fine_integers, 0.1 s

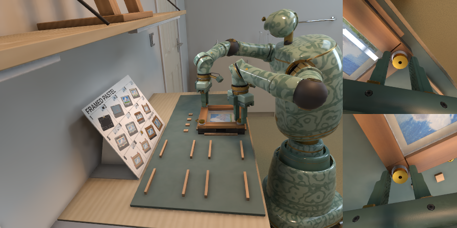R 530 126 72, 1 2 -100, 22 98 2, 33. L 370 322 73, -1 0 -100, -58 81 1, 33. Base. Camera 433 1290 531, 21 -89 -40, -98 -19 -10
53020,12615,7198,3450,31182,318,3337,37030,32197,7268,9548,-29802,-103,3336,0,0,0

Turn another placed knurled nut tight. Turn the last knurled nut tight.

53105,12640,7144,-3321,31121,307,3394,37083,32224,7227,15829,-27027,-56,3336,0,7,-3
